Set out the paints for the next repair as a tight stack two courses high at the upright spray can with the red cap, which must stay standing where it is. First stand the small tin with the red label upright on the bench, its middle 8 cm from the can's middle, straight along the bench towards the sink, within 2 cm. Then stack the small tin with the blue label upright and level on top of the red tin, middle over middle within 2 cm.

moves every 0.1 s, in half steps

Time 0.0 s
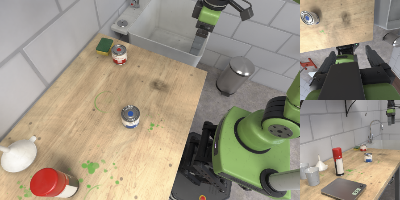C559 R551595364500600500539500592094e599534321

R502498500
R489508508502500502500
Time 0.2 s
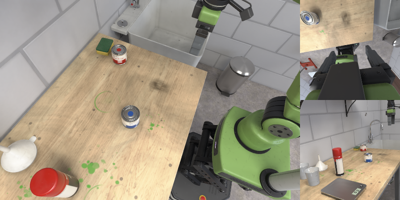C559 R550595364500600500539500592094e599534321

R464522523503500507500
R439536539504502513500
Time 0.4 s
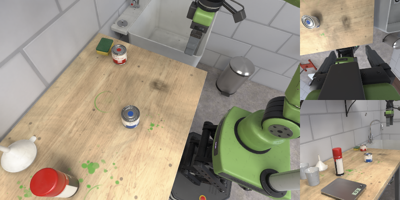C559 R545598367497600501539500592094e596535323

R426546549507502517500
R417550554509502522500
